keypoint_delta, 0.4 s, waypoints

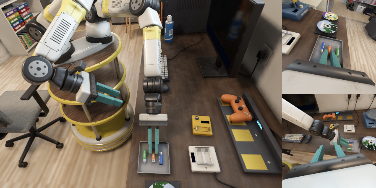R -119 424 435, 73 66 20, 26 0 -96, 40. L 4 623 332, -5 64 -76, -100 0 7, 13. Camera 648, -5 68 73, 100 7 0

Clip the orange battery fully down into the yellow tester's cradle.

R507502500493500508499500510 L500492500513500500488500502
